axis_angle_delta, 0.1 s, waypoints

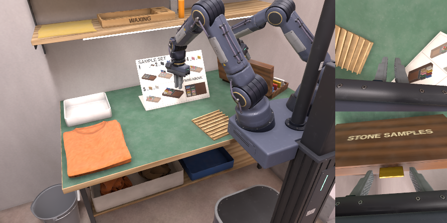R 528 -109 1074, 24 -67 -71, 94 34 -1, 75. L 428 347 1023, 1 0 -100, 87 50 1, 14. Base. Camera -627 793 1614, 79 -28 -55, -36 -93 -4

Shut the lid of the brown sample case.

right position: 0.0 0.0 0.0; rotation: 0.97 -0.10 -0.22 0.8; gripper: 4.3
left position: 0.0 0.0 0.0
base: 0.0 -0.1 0.0
